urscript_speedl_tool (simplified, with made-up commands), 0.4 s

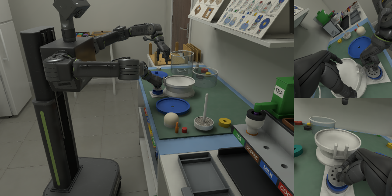R 63 537 1280, 11 87 49, 98 0 -22, 1, tips 13 29 104, 14 48 105, 6 38 53, -8 36 47, -18 35 43. L 91 392 1338, 1 100 0, -57 0 82, 51, tips 12 4 104, 13 -83 105, 6 -36 62, -8 -34 55, -18 -33 50. Base. Camera 603, 0 43 90, 100 1 0

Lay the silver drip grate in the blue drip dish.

right: speedl(in_tool([-0.013, 0.000, 0.019, -0.02, 0.00, -0.01]), a=5)
right: rq_move(255)
right: set_thumb([0.000, 0.000, 0.000])
right: set_index([0.000, 0.000, 0.000])
right: set_middle([0.000, 0.000, 0.000])
right: set_ring([0.000, 0.000, 0.000])
right: set_little([0.000, 0.000, 0.000])
left: speedl(in_tool([0.000, 0.000, 0.000, 0.00, 0.00, 0.00]), a=5)
left: rq_move(92)
left: set_thumb([0.000, 0.000, 0.000])
left: set_index([0.000, 0.000, 0.000])
left: set_middle([0.000, 0.000, 0.000])
left: set_ring([0.000, 0.000, 0.000])
left: set_little([0.000, 0.000, 0.000])
set_base([0.000, 0.000, 0.000])
